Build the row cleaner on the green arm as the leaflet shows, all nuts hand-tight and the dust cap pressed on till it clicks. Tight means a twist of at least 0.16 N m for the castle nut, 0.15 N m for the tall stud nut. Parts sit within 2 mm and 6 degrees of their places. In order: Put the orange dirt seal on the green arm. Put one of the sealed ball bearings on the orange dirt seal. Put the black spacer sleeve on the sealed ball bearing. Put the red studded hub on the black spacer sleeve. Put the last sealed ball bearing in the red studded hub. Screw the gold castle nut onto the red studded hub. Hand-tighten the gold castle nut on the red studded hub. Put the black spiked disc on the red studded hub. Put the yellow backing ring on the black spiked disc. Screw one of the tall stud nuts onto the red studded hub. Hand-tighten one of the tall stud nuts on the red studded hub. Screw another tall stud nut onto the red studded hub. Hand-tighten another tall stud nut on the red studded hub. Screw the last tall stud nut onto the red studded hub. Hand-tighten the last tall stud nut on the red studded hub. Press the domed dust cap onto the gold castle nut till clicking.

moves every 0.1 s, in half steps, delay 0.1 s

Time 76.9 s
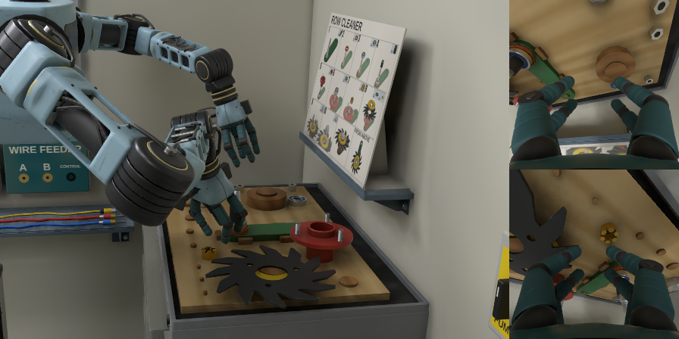C517 R491620535524594524428501569031t519476631i519523630m481523630r481477630e471565444 L500603606537593493517500599051t518534631i519466631m481467631r481533631e425541656

R625486450483438511500 L593544366504586509500m500494501
R630494461482438509500 L590544367507586507500
R633498470480440506500m500501500 L587544373507584506500t500501500
R630500475479442504500 L574538387507574504500
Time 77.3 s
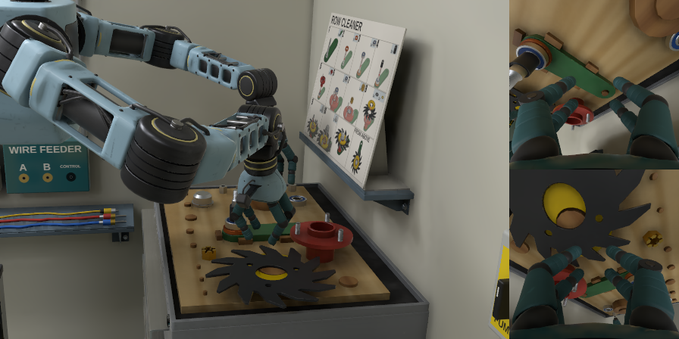C517 R511616525508598520408500539031t519476631i519523631m481523631r481477631e475558445 L517611582522596480564501577048t518533631i519468631m481469631r481531631e448546637

R622500480480444500500 L558530408506558501500
R601498484482452498500 L532516443504536499500
R576498489486464497500 L511506474
R542498494491478496500
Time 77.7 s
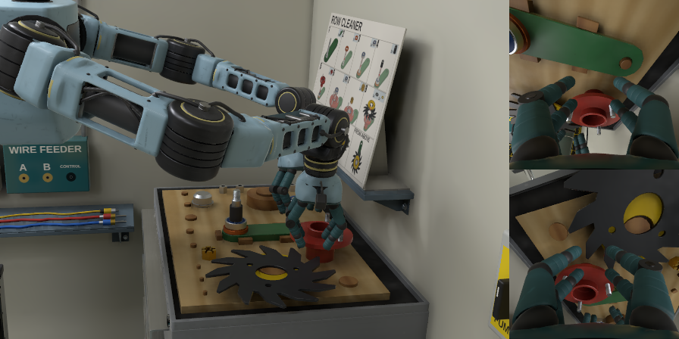C517 R534617520499599510400498504032t519476632i519524631m481524631r481477631e483554460 L530618563509597477590502543050t518533631i519467631m481467631r481532631e460550612

R516498499
hold
hold
hold
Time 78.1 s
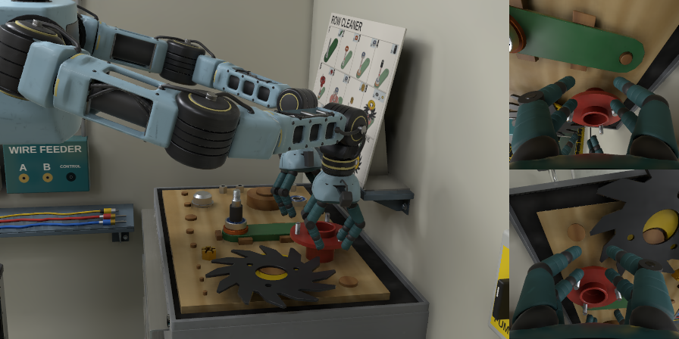C517 R542617519499600505400499491032t519476632i519524631m481524631r481477631e485553466 L531618561509597478592501540050t518533631i519467631m481467631r481532631e461550611

hold
hold
R495498503 L495498503
L495498505
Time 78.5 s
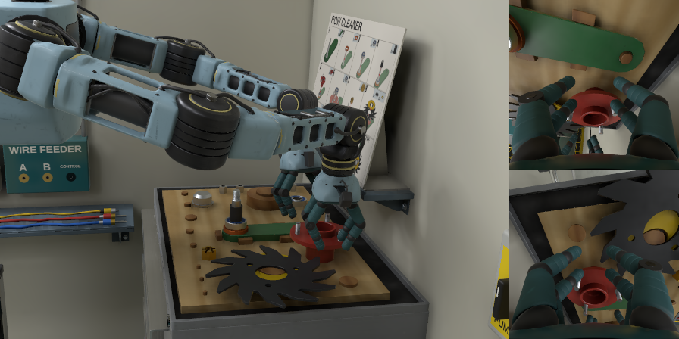C517 R542617519499600505400500491032t519476632i519524631m481524631r481477631e485553466 L531618561509597478592501540050t518533631i519467631m481467631r481532631e461550611

hold
hold
hold
R498508502 L498508502
